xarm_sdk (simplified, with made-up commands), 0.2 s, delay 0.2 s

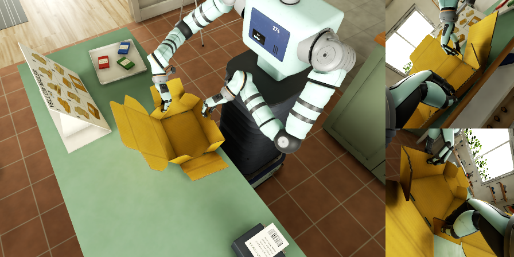R 481 -133 883, 29 4 -96, 15 98 8, 0, tips 12 31 104, 17 42 105, 3 44 105. L 338 -13 870, 25 -5 -97, -95 17 -25, 1, tips 12 -34 104, 18 -46 105, 3 -48 104. Base. Camera 775 528 1775, -31 -47 -83, -82 57 -1
right.set_servo_cartesian([480.6, -132.7, 882.6, 174.9, 16.5, 169.8])
right.set_gripper_position(0)
right.move_thumb(12.5, 31.4, 104.5)
right.move_index(16.6, 41.6, 105.3)
right.move_middle(3.3, 43.5, 104.8)
left.set_servo_cartesian([337.8, -13.3, 870.5, -165.4, -0.3, -100.1])
left.set_gripper_position(5)
left.move_thumb(12.5, -34.1, 104.0)
left.move_index(17.7, -46.4, 105.3)
left.move_middle(3.2, -48.1, 104.5)
base.move(0.0, 0.0, 0.0)

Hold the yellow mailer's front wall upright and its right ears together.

right.set_servo_cartesian([473.9, -124.3, 870.7, 174.7, 26.8, 173.0])
right.move_thumb(14.6, 44.8, 99.6)
right.move_index(16.6, 35.5, 102.2)
right.move_middle(3.7, 39.2, 102.7)
left.set_servo_cartesian([356.9, -22.8, 878.1, -178.6, -0.1, -96.8])
left.set_gripper_position(0)
left.move_thumb(13.7, -44.0, 100.8)
left.move_index(17.0, -37.4, 101.9)
left.move_middle(3.3, -46.9, 104.0)
base.move(0.1, 0.0, 0.0)
